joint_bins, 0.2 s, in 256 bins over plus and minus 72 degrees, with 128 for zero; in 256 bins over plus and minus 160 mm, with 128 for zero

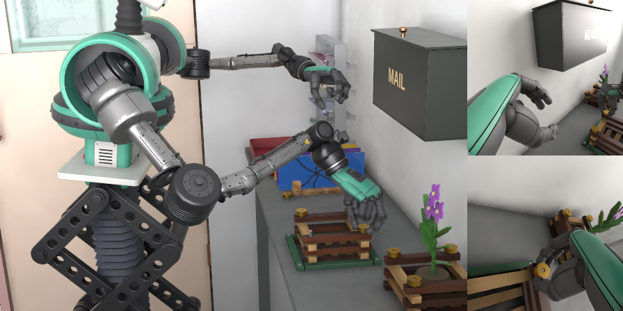R joints 45 30 -48 97 12 -90 70, 567 -166 85, 0 0 -100, 88 -47 0, 19, tips 15 29 124, 24 61 125, 7 63 125, -10 43 56, -22 42 51. L joints 40 72 -34 112 115 -31 -5, 520 171 291, 11 -70 -71, -85 30 -43, 32, tips 15 -23 124, 24 -71 125, 6 -70 125, -10 -40 66, -21 -39 59. Torso joints 248. Base. Camera 402 -1432 641, -8 95 -29, 100 8 -4

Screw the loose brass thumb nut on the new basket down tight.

126 134 129 132 135 139 116 55 128 126 128 128 131 128 128 131 128 128 128 128 128 128 128 128 128 128 128 128 128 128 85 128 128 128 128 128 128 128 128 128 128 128 128 128 128 128 128 128 128 128
